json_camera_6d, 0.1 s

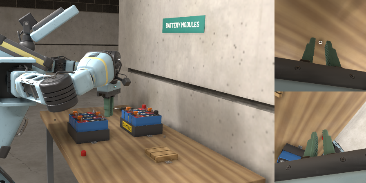R -111 84 1226, -3 99 17, -38 15 -91, 13. L -192 79 2004, -4 99 16, 66 15 -74, 23. Base. Camera 495, 3 -98 -17
{"right": {"position": [-0.111, 0.084, 1.226], "rotation": [0.924, 0.091, -0.371, -0.381, 0.146, -0.913], "gripper": 0.013}, "left": {"position": [-0.192, 0.079, 2.004], "rotation": [0.753, -0.080, 0.653, 0.657, 0.146, -0.740], "gripper": 0.023}, "base": [0.000, 0.000, 0.000]}

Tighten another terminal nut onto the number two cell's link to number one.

{"right": {"position": [-0.111, 0.084, 1.226], "rotation": [0.924, 0.091, -0.371, -0.381, 0.146, -0.913], "gripper": 0.013}, "left": {"position": [-0.192, 0.078, 2.004], "rotation": [0.753, -0.086, 0.652, 0.657, 0.144, -0.740], "gripper": 0.023}, "base": [0.000, 0.000, 0.000]}
